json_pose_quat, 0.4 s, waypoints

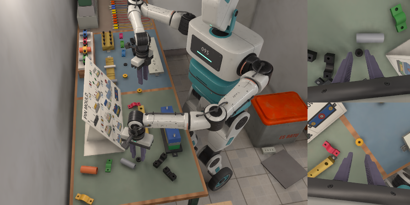R 345 -233 106, 1 1 -100, -94 -34 -1, 34. L 603 120 32, 0 0 -100, 57 -82 0, 34. Base. Camera 933 717 1110, -39 -56 -73, -82 57 0
{"right": {"position": [0.345, -0.233, 0.106], "rotation": [0.005, -0.817, 0.577, 0.000], "gripper": 0.034}, "left": {"position": [0.603, 0.120, 0.032], "rotation": [0.002, 0.954, 0.300, -0.001], "gripper": 0.034}, "base": [0.000, 0.000, 0.000]}

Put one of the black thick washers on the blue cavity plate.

{"right": {"position": [0.321, -0.380, 0.090], "rotation": [0.001, -0.817, 0.577, -0.001]}, "left": {"position": [0.603, 0.120, 0.031]}}
